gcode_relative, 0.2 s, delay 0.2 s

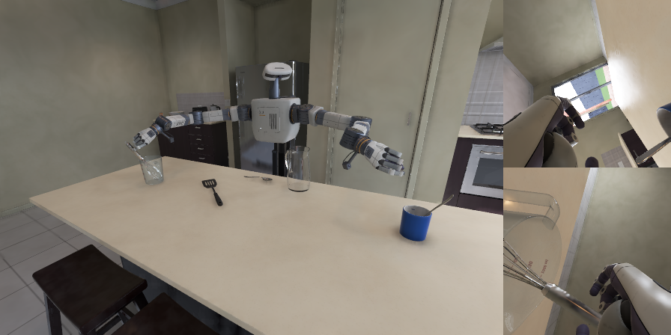R 744 -502 1076, 59 -60 -54, 71 70 -1, 26, tips 16 19 106, 16 76 108, 6 43 68, -10 41 59, -22 39 54. L 600 752 1100, -5 95 -31, -100 -6 -1, 26, tips 16 -18 107, 16 -75 108, 6 -43 74, -10 -40 66, -22 -39 59. Base. Camera 1453 730 1373, -79 -52 -32, -54 84 -4

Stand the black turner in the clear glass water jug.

T1 G91 G1 X-14.9 Y15.9 Z29.5 A0.0 B0.0 C0.0 S26.4
T1 M100 (ring) 0.0 -0.7 1.7
T1 M100 (little) 0.1 -0.5 1.3
T2 G91 G1 X0.0 Y0.0 Z0.0 A0.0 B0.0 C0.0 S25.5
